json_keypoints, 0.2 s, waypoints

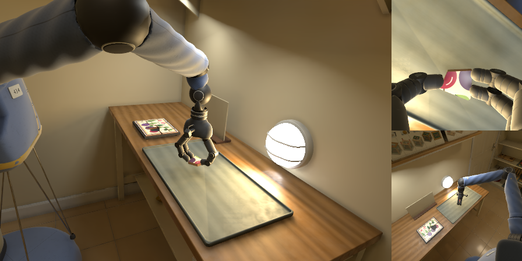R 766 -277 59, 1 -1 -100, -63 78 -1, 41, tips 0 -32 159, 15 31 160, -15 32 160. Base. Camera 472 -1061 519, 32 87 -37, 95 -31 7
{"arm": {"points": [764.0, -276.1, 179.1, 784.7, -300.8, 59.5, 746.3, -253.3, 58.7], "thumb": [0.0, -32.0, 159.0], "index": [15.2, 31.0, 160.1], "middle": [-15.2, 32.2, 160.4]}, "base": [0.0, 0.0, 0.000]}

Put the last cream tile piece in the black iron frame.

{"arm": {"points": [751.3, -212.0, 179.1, 765.2, -230.9, 59.1, 738.2, -193.4, 59.0], "thumb": [0.0, -27.2, 157.2], "index": [15.2, 27.8, 159.0], "middle": [-15.2, 26.9, 158.7]}, "base": [0.0, -0.1, 0.000]}
